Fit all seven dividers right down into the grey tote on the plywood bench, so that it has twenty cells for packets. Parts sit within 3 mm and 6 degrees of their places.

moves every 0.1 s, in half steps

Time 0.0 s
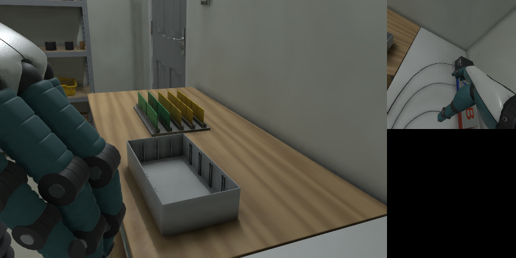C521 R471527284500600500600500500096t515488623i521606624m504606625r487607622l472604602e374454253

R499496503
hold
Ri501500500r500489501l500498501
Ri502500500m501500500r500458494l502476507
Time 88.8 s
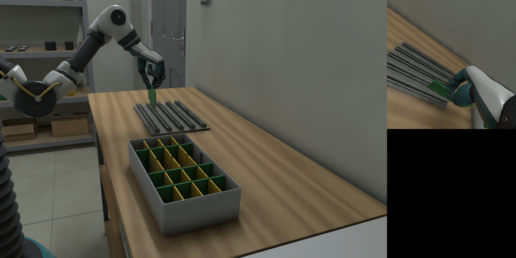C521 R464557493500600500597500523000t515539624i524553625m506553625r490541557l478541551e391559450

R523486423496540501500
R523492425497540499500
R523494425497540499500
R522496424497540499500
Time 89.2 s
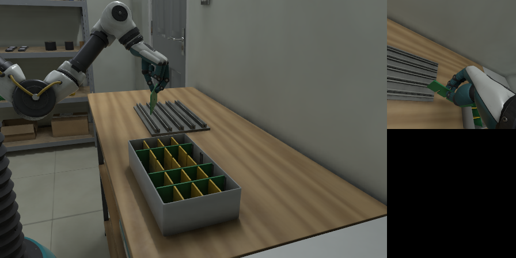C521 R469556478499600498600500495000t515539624i524553625m506553625r490542556l478542551e395556440

R520496425496540501500
R521496426496540501500
R523494425496540501500
R523496425494538499500
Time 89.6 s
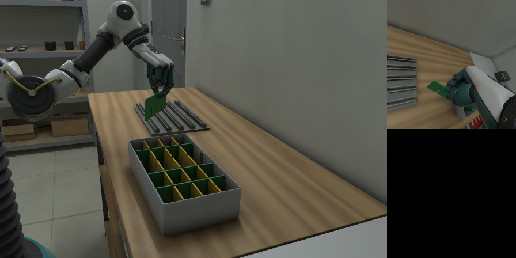C521 R474556462498600496595501468000t515539624i524553625m506553625r490542556l478542551e399553432

R523496425494540499500
R521496426497540499500
R521496426497540499500
R522496424496540501500
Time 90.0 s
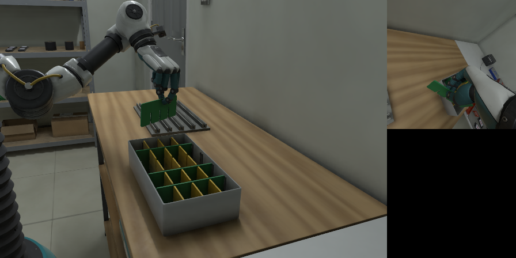C521 R479556447497600494582499443000t515539624i524553625m506553625r490542556l478542551e402548424

R523496425496540501500
R523494425497538499500
R522498421496538498500
R525502417494538499500
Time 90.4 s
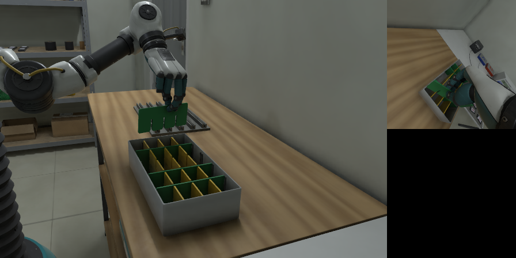C521 R484556431495600493563498422000t515539624i524553625m506553625r490542556l478542551e406542420

R526510411496538501500
R528512408497536499500
R522512424497528499500i499494499r500501500
R514508445497520499500
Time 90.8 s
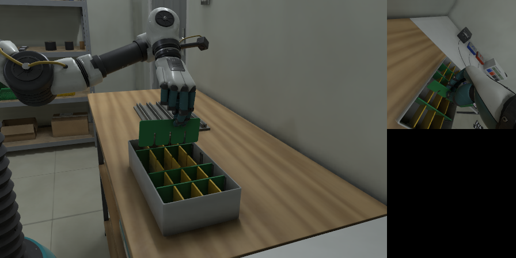C521 R490559414493599493542497409000t515539624i524553626m506553625r490542556l478542551e409537418

R506504472
hold
R497496499499500498500
R496494501
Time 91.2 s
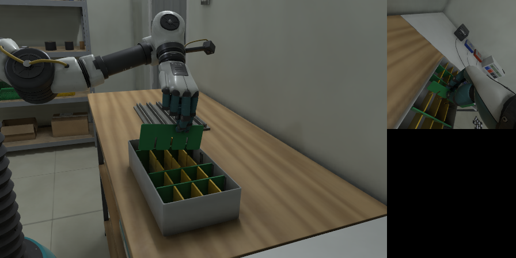C521 R491560410492599492538496408000t515539624i524552626m506553625r490543556l478542551e409536418

hold
R496498501499500496500
R496502501498502487500
R496506501498502487500
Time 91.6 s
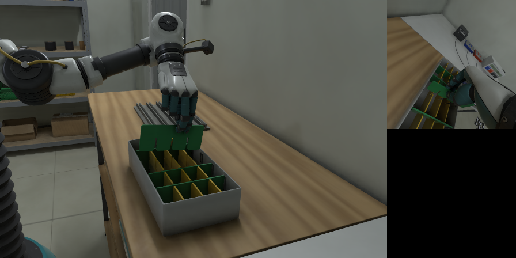C521 R491561410496600492538494408000t515539624i524552626m506553625r490543556l478542551e408537416

R496508501499502491500
R498508501
R501510502
R501508502502500499500
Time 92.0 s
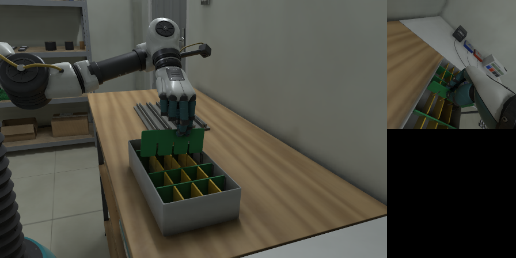C521 R492563410500600491537492407000t515539624i524552626m506553625r490543556l478542551e407538415

R496510501502500496500
R492510495503500491500
R490514495504500488500
R488510496505500490500
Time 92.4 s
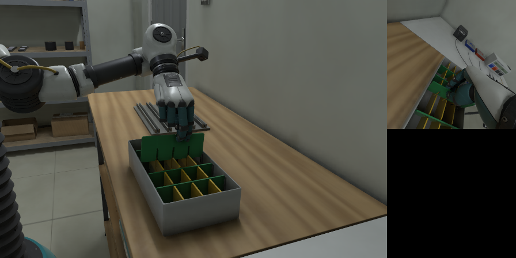C521 R491566410505600493536492407000t515539624i524552626m506553625r490543556l478542551e405539410

R490504499
R496498501
hold
hold
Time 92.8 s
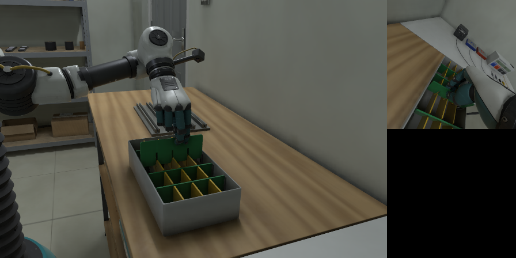C521 R491567410507600495536493407000t515539624i524552626m506553625r490543556l478542551e403539407

R497506499
R496518501497500499500
R496524501
R497522502
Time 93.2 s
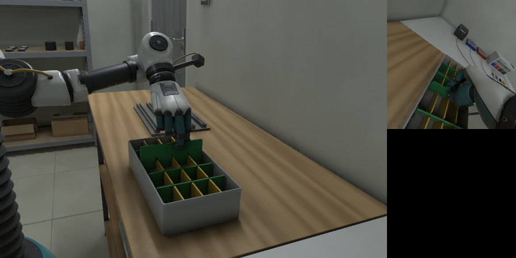C521 R491571410507600494536491407000t515539624i524552626m506553625r490543556l478542551e403541408

R498522501
R497524499
R497524499
R496520501
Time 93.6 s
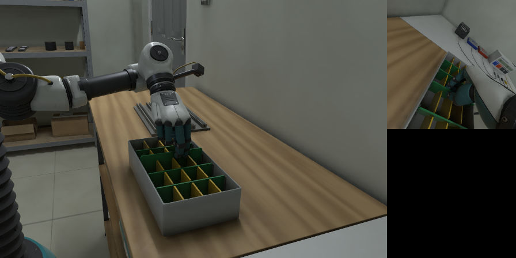C521 R491576410507600494536491407000t515539624i524552626m506553625r490543556l478542551e402543410

R496514501
R497508499
hold
hold
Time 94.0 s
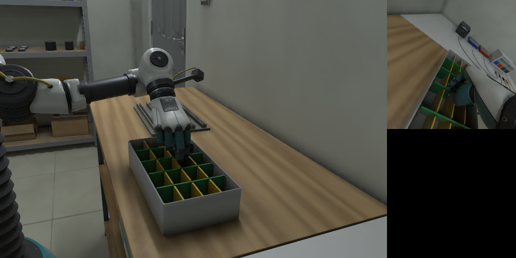C521 R491579410507600493536491407000t515539624i524552626m506553625r490543556l478542551e401544410

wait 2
Rt501509497i499495498m499496498
R497496502t500503499i500498499m500499499
Rt500499500i500501500m500501500
R495492503t500497500i500503500m500503500
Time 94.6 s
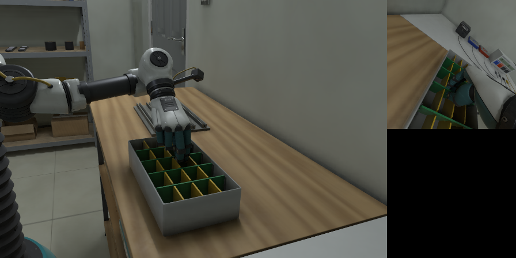C521 R491579410507600494536491407001t515538624i525553626m506554625r490543556l478542551e401544410

R497478502t500495500i500505500m500505500
R497458499500502500500t500492500i500512500m500508500r500500503l500499504
R497430492500504500500t500496500i499508499m500506500r500499504l500499503
R494410480500508500500t500497500i499506499m500505500r500498507l501498506
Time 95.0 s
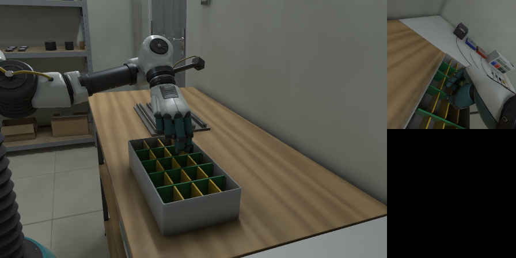C521 R491569409507600494534491406016t514532624i524563626m506562625r490542559l478541554e403541409

R490410452500520500500t501490500i499510499m500511500l500500503
R485422426500530500500i500509500r500500503l500500503
R482434411500536500500r500500502l500500502
R484444413500536500500t500497500m500502500r500500502
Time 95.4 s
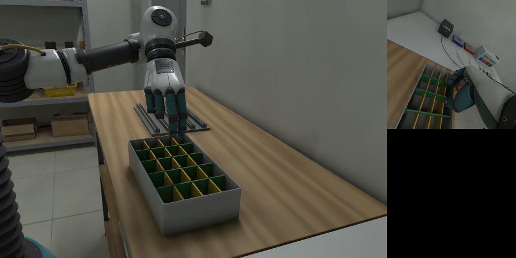C521 R488555394506600492514491401035t515522624i524572625m506572625r490541564l478540558e406530400

R486456431500528500500
R489468450500520500500l500500501
R492480474500512500500r500499501
hold
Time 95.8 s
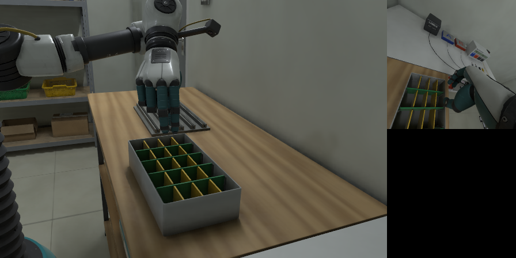C521 R487550385505600492501492400035t515522624i524572625m506572625r490540566l478540559e407523396

R496496501
Rl501499501
hold
hold
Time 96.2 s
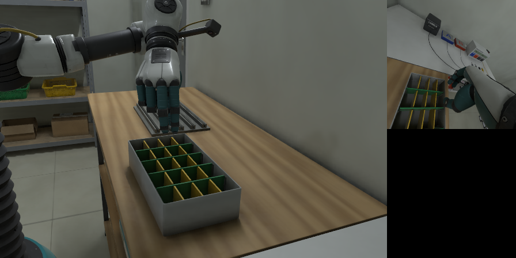C521 R487550386505600492501492400035t515522624i524572625m506572625r490540566l479539560e407523396

hold
hold
hold
hold
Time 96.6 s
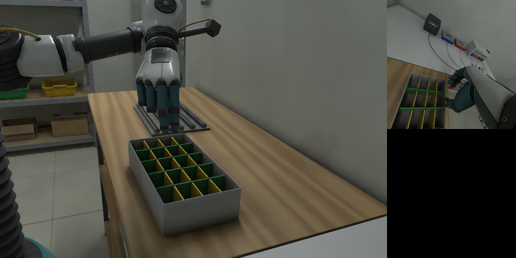C521 R487550386505600492501492400035t515522624i524572625m506572625r490540566l479539560e407523396

done
